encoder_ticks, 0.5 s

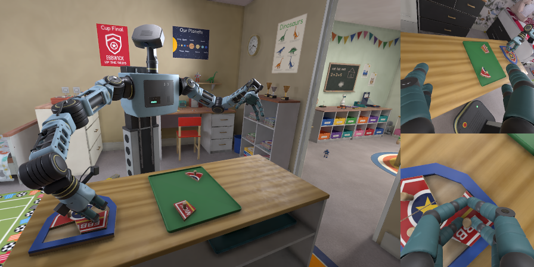R joints 57 58 -61 42 101 -96 -42, 452 -485 828, -16 45 -88, 94 35 1, 0, tips 19 -6 130, 19 7 130, -19 12 131, -19 -13 131. L joints 32 52 -4 97 -79 83 -103, 532 266 1072, 37 -76 -53, -65 -62 44, 112, tips 19 66 131, 19 -66 131, -19 -66 131, -19 66 131. Torso joints 681. Base. Camera 1009 -627 1241, -65 70 -30, 73 68 3
2701,2713,1352,2521,3192,953,1575,0,19,-6,130,19,7,130,-19,12,131,-19,-13,131,2409,2640,2008,3146,1153,2995,874,112,19,66,131,19,-66,131,-19,-66,131,-19,66,131,681,0,0,2048

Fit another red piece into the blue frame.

2700,2705,1353,2510,3191,958,1577,0,19,-8,130,19,7,130,-19,10,130,-19,-10,130,2410,2640,2007,3146,1152,2996,874,112,19,66,131,19,-66,131,-19,-66,131,-19,66,131,681,0,0,2048
